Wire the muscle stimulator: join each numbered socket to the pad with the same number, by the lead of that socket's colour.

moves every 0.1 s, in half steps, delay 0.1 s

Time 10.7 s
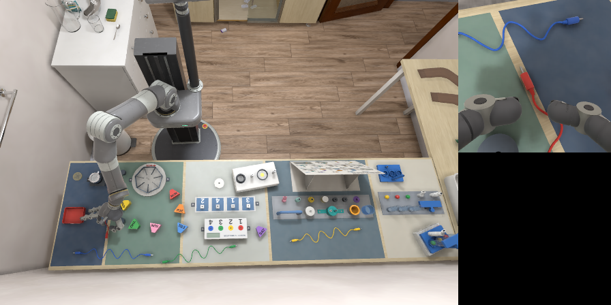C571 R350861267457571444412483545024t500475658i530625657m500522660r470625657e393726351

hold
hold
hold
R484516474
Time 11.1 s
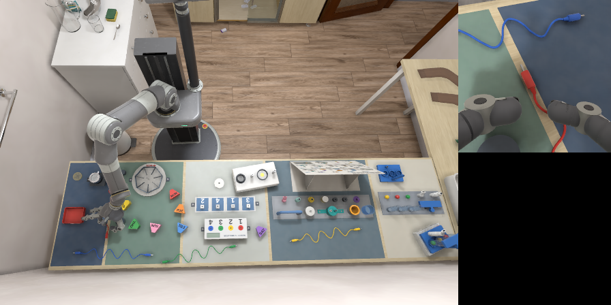C571 R350862267457571444413483545024t500475658i530625657m500522660r470625657e393726351

R468532451
R470540452
R480536469
R490530486
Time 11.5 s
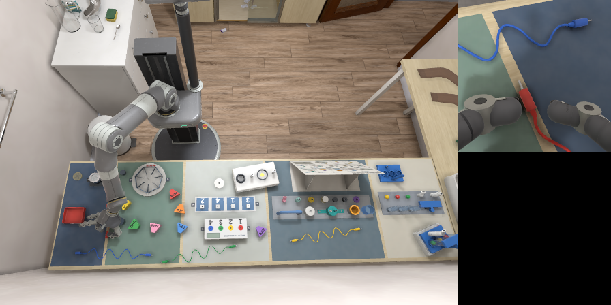C571 R344870257457571444413483545024t500475658i530625657m500522660r470625657e391736345

R496528492
R498524496
R498516499
R499514502
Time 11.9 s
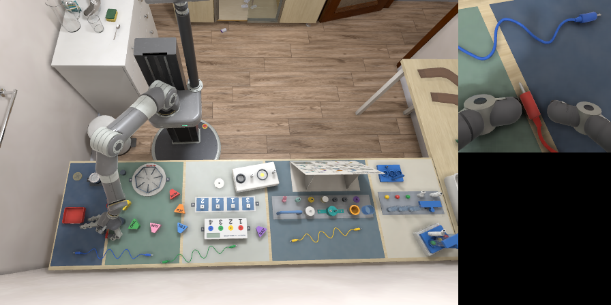C571 R343875257457571444413483545024t500475658i530625657m500522660r470625657e390741344

R500510500
hold
R500504500
hold
Rt500499501
Rt500504501m500496500
Rm500495500
